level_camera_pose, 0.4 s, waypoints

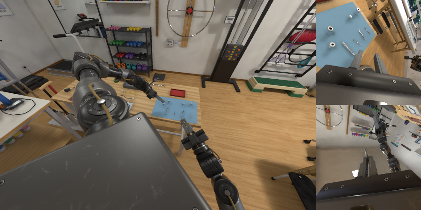R 130 437 306, -40 -21 89, -81 54 -24, 5. L 33 534 560, 77 59 -23, 15 -52 -84, 34. Camera 683, 0 72 69, 100 0 0
R532609326460479589419554476005 L508634390577559477515448416034

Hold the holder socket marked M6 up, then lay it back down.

R543613322480483596404524485000 L506649409580560502508493401034
